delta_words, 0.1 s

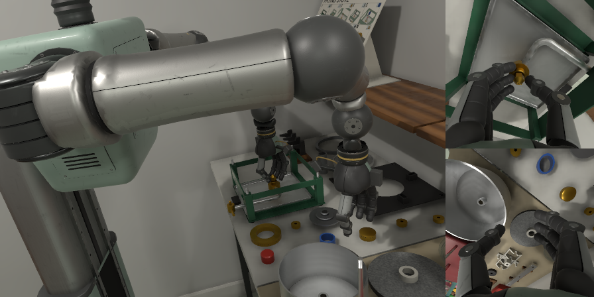R 208 492 660, -1 100 -1, 64 2 77, 49, tips 0 -35 145, 23 32 146, 0 33 146, -23 33 147. L 71 570 1064, 1 100 0, -81 1 -58, 17, tips 0 18 145, 23 -16 147, 0 -17 147, -23 -16 147. Base. Camera 1448, -7 38 92, 99 17 0

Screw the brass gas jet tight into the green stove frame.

R right 0 close 1t500499500i500500500m500500500r500500500 L left 1 cw 4 close 6t500497500i500503500m500502500r500503500 B500500500
